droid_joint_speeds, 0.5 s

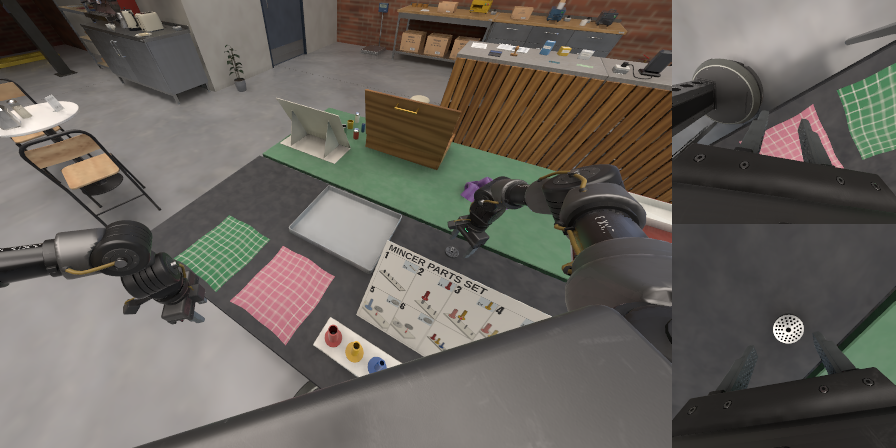R joints 74 53 -125 55 -44 16 11, 485 -608 65, -1 0 -100, 100 2 -1, 78. L joints 84 43 -113 116 -67 -15 71, 423 291 169, 0 0 -100, 100 0 0, 42. Torso joints 905. Base. Head -14 50. Camera 130 -18 795, 61 -16 -77, -25 -97 0

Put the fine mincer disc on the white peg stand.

[-0.02, -0.06, -0.01, -0.09, -0.01, 0.05, -0.01, 0.29, -0.01, -0.01, 0.00, -0.07, 0.01, 0.03, -0.05, 0.62, 0.000, 0.020, 0.000, 0.007, 0.00, 0.00]
